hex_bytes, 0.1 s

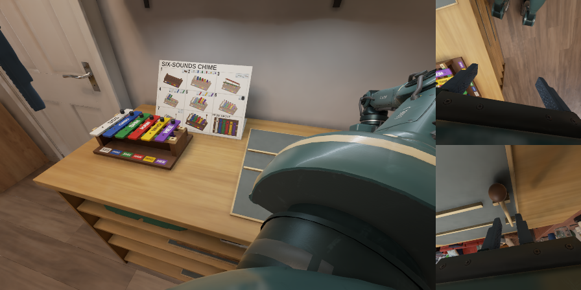R 483 390 397, -16 76 -62, 96 -1 -27, 27. L -240 74 130, 0 100 0, -67 0 -75, 110. Base. Head -48 38. Camera 443, 0 62 78, 100 0 0

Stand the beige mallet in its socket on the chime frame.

80D7F58168007F1801C1D800800800800800800000800800800800800
